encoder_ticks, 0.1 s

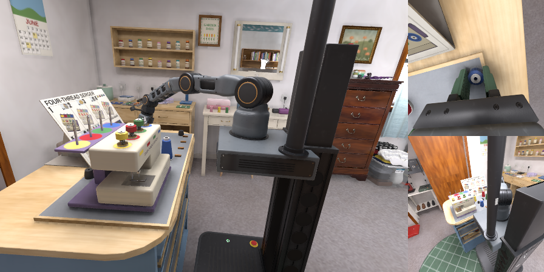R joints 33 82 35 12 47 -37, 651 -365 30, 32 -1 -95, -4 -100 0, 28. Torso joints 579. Base. Camera 179 744 406, 8 -94 -33, -99 -10 5
2421,2977,2450,2182,2580,1623,28,579,0,0,2048

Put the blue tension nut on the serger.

2422,2951,2486,2186,2572,1618,16,579,0,0,2048
